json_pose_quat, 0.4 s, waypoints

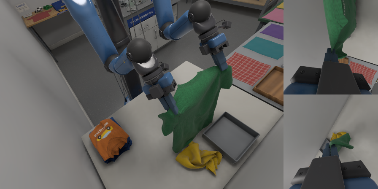R 623 -203 383, 64 0 -77, -59 -64 -49, 6. L 618 80 386, 64 0 -77, -73 34 -60, 3. Base. Camera 790 -385 796, -56 28 -78, 61 78 -16
{"right": {"position": [0.623, -0.203, 0.383], "rotation": [0.143, -0.852, 0.397, -0.309], "gripper": 0.006}, "left": {"position": [0.618, 0.080, 0.386], "rotation": [0.279, -0.542, 0.768, -0.194], "gripper": 0.003}, "base": [0.000, 0.000, 0.000]}

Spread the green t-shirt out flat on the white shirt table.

{"right": {"position": [0.586, -0.206, 0.352], "rotation": [0.148, -0.848, 0.395, -0.320], "gripper": 0.005}, "left": {"position": [0.579, 0.077, 0.357], "rotation": [0.278, -0.539, 0.768, -0.204], "gripper": 0.000}}
